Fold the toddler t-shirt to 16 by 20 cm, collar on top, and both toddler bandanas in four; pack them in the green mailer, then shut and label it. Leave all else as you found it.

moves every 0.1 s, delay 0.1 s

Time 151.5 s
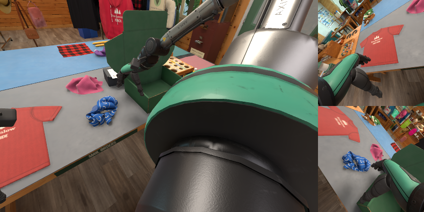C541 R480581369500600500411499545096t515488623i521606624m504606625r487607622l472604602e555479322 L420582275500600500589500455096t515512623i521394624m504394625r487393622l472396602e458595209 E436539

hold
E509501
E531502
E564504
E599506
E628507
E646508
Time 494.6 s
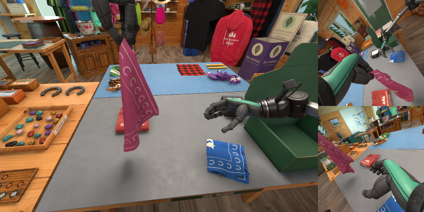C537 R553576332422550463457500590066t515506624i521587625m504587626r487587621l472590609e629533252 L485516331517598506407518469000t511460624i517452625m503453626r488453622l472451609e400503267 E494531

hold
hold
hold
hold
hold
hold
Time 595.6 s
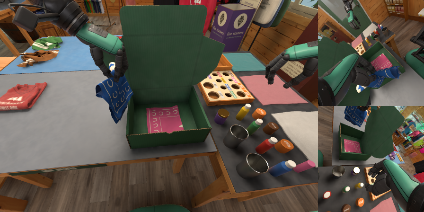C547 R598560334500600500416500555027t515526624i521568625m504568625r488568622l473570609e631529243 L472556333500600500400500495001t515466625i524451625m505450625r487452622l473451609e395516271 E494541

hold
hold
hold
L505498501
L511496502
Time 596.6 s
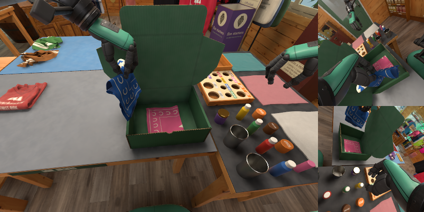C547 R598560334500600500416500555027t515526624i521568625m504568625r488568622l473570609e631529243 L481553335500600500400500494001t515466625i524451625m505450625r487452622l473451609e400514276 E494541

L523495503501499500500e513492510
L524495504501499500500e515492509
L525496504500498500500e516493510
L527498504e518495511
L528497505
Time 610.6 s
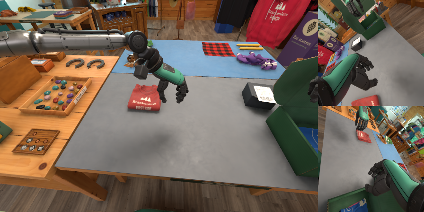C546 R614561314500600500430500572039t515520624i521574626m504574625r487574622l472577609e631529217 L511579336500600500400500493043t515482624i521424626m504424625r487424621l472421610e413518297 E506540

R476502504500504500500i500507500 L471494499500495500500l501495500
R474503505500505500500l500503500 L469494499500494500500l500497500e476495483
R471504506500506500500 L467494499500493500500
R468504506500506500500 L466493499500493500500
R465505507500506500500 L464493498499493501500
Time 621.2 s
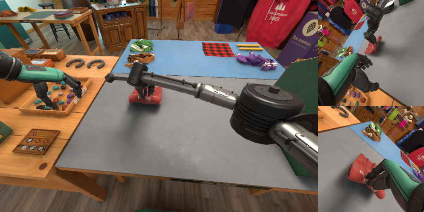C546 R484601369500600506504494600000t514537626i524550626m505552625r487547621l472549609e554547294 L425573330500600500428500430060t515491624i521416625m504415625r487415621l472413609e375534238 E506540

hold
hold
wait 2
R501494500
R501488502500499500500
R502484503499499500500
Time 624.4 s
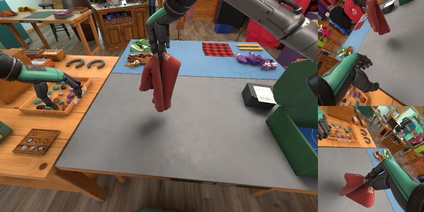C546 R504543354500600500436500577000t515538625i524550626m505552625r487547621l472549609e584528291 L425573330500600500428500430060t515491624i521416625m504415625r487415621l472413609e375534238 E506540

R513490487500485500500
R513491487500486500500
R513492488499486500500
R512492488499486500500
R512494489499487500500
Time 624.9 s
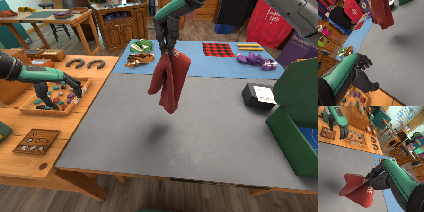C546 R510539347500600500419500559000t515538625i524550626m505552625r487547621l472549609e589530289 L425573330500600500428500430060t515491624i521416625m504415625r487415621l472413609e375534238 E506540

R512494489499487500500
R511495489499487500500
R511495490500488500500
R510496490500489500500
R510495491500489500500
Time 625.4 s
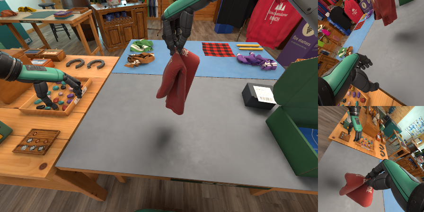C546 R515537343500600500409500542000t515538625i524550626m505552625r487547621l472549609e593531287 L425573330500600500428500430060t515491624i521416625m504415625r487415621l472413609e375534238 E506540

R510496491499490500500
R509497492499491500500e506499497
R508498493500491500500
R507499493500492500500
R507498494500493500500
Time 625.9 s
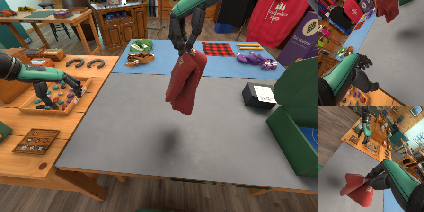C546 R520535338500600500403500525000t515538625i524550626m505552625r487547621l472549609e595531286 L425572330500600500428500430060t515491624i521416625m504415625r487415621l472413609e375534238 E506540

R506499494499494500500
R504499497499496500500m500493497
hold
R500500500
hold
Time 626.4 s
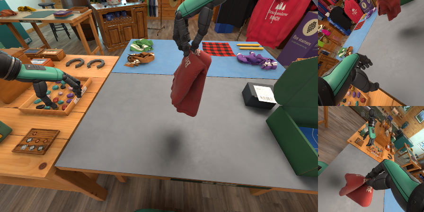C546 R522535337500600500402500519000t515538625i524550626m505551625r487547621l472549609e596531285 L425573330500600500428500430060t515491624i521416625m504415625r487415621l472413609e375534238 E506540

hold
hold
hold
hold
hold
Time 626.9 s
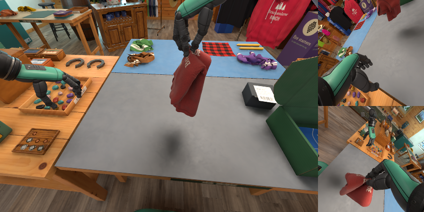C546 R522535337500600500402500519000t515538625i524550626m505551625r487547621l472549609e596531285 L425573330500600500428500430060t515491624i521416625m504415625r487415621l472413609e375534238 E506540

hold
hold
hold
hold
hold
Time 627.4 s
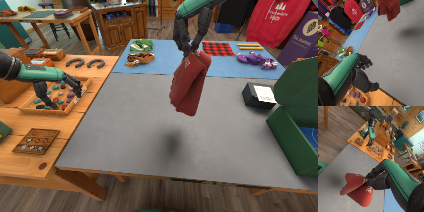C546 R522535337500600500402500519000t515538625i524550626m505551625r487547621l472549609e596531285 L425573330500600500428500430060t515491624i521416625m504415625r487415621l472413609e375534238 E506540

hold
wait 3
R499500500
R494500499501499500500
R488500498
R484501498500499500500
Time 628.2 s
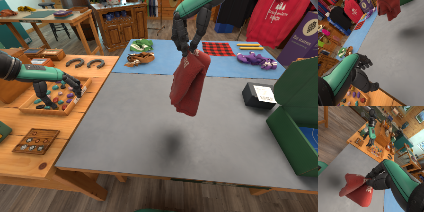C546 R520535336500600500402500518000t515538625i524550626m505551625r487547621l472549609e594531286 L425573330500600500428500430060t515491624i521416625m504415625r487415621l472413609e375534238 E506540

R482502498500498500500
R480503498
R479503497500498500500
R477503497500498500500
R476504498500498500500
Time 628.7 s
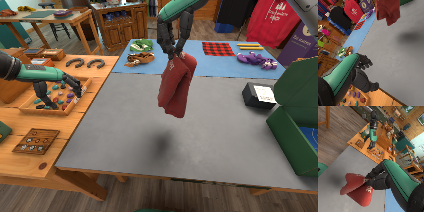C546 R509536335500600500401500515000t515538625i524550626m505551625r487547621l472549609e588531289 L425573330500600500428500430060t515491624i521416625m504415625r487415621l472413609e375534238 E506540

R475506498500498500500
R475507497500498500500
R474507497500497500500e485499505
R473508497e485498505
R472509497501497500500
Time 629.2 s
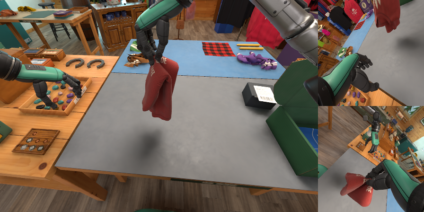C546 R495541334500600500401500511000t515538625i524550626m505551625r487547621l472549609e581531292 L425573330500600500428500430060t515491624i521416625m504415625r487415621l472413609e375534238 E506540

R471510496501497500500
R471510497500497501500
R471511497500497501500
R469512497500497500500
R466513497500496500500
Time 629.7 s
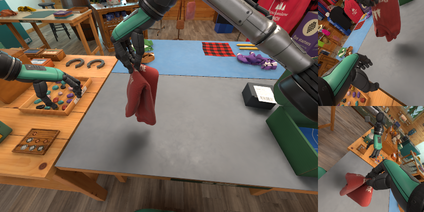C546 R480547333500600500400500506000t515538625i524550626m505551625r487547621l472549609e570533295 L425573330500600500428500430060t515491624i521416625m504415625r487415621l472413609e375534238 E506540

R464516497500496500500
R465518497501496501500
R471520496501496500500
R479523497501497500500
R490527497500498501500e497511499
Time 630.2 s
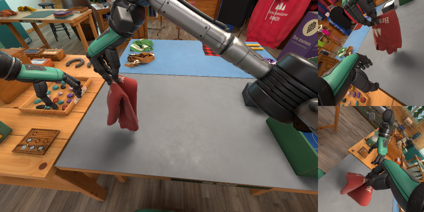C546 R465557331501600500400501499000t515538625i524550626m505551625r487547621l472549609e558535296 L425573330500600500428500430060t515491624i521416625m504415625r487415621l472413609e375534238 E506540

R500532496
R509531497
R515530497500501500500
R522525497
R527522497500501500500
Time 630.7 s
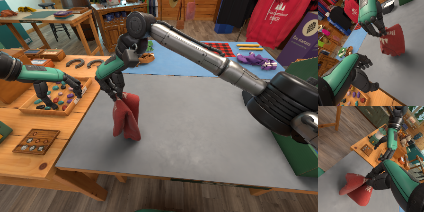C546 R470571330500600500400500499000t515538625i524550626m505551625r487547621l472549609e565544294 L425573330500600500428500430060t515491624i521416625m504415625r487415621l472413609e375534238 E506540

R532520496500502500500
R533520496
R532520496
R530521497500501500500e528510489
R528521497500502500500e527509488
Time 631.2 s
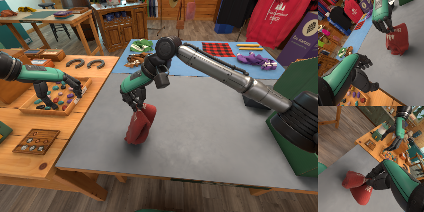C546 R486581328499600501400499502000t515538625i524550626m505551625r487547621l472549609e580552289 L425573330500600500428500430060t515491624i521416625m504415625r487415621l472413609e375534238 E506540

R527521496499502500500e525509487
R526520496499502500500
R525521497
R525521497500501500500
R524520497500501501500
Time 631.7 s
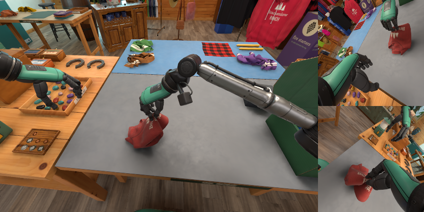C546 R500593327499600500400499505000t515538625i524550626m505551625r487547621l472549609e592556282 L425573330500600500428500430060t515491624i521416625m504415625r487415621l472413609e375534238 E506540

R523519497500502501500
R522518498
R521518498500501500500
R520518498500501501500
R519517498
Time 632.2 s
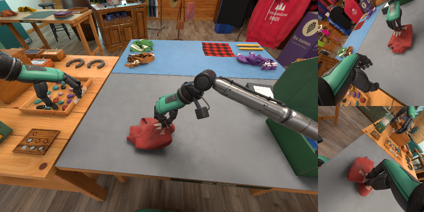C546 R511603326497600500400497508000t515538625i524550626m505551625r487547621l472549609e600560274 L425573330500600500428500430060t515491624i521416625m504415625r487415621l472413609e375534238 E506540

R519517498500501501500
R517516498500501501500
R516515498500501501500
R514514498500501501500
R513513498500501501500
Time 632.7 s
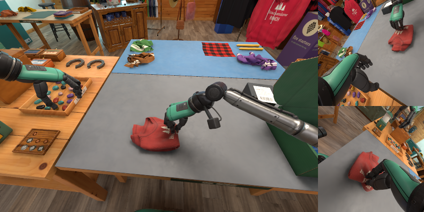C546 R518610325496600501401496509000t515538625i524550626m505551625r487547621l472549609e605563268 L425573330500600500428500430060t515491624i521416625m504415625r487415621l472413609e375534238 E506540

R512512498
R511510499500501500500
R507506499500501500500
hold
R500500500
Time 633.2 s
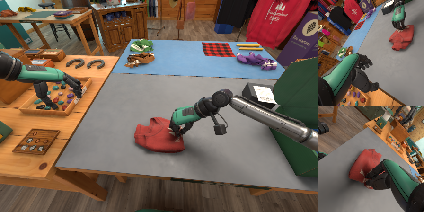C546 R523614324495600501401495511000t515538625i524550626m505551625r487547621l472549609e608563265 L425573330500600500428500430060t515491624i521416625m504415625r487415621l472413609e375534238 E506540

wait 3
R496495501
R491489501e497495508
R487484501500499499500
R485483501
R484480502
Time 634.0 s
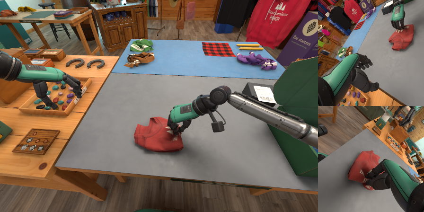C546 R518608325496600500401496510000t515538625i524550626m505551625r487547621l472549609e606561269 L425573330500600500428500430060t515491624i521416625m504415625r487415621l472413609e375534238 E506540

R485477502500500499500
R487475501
R489473501500499499500
R493471500500498499500
R497469500500498499500
